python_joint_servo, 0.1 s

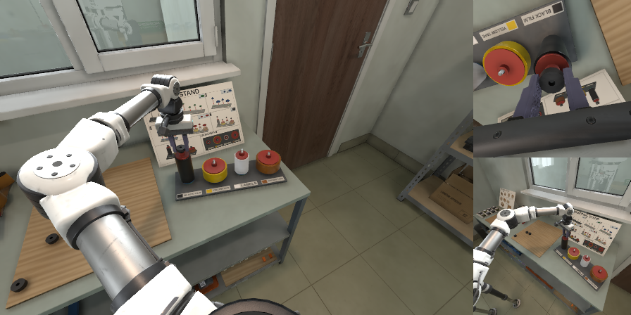R joints -68 102 96 72 76 87 -23, 771 323 186, 1 -1 -100, -32 95 -1, 31. Torso joints 581. Base. Camera 252 16 659, 72 15 -67, 20 -98 0
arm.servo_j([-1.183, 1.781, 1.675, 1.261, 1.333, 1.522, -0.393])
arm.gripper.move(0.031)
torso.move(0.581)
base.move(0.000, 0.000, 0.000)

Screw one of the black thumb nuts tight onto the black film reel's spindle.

arm.servo_j([-1.191, 1.762, 1.647, 1.266, 1.362, 1.542, 0.126])
arm.gripper.move(0.025)
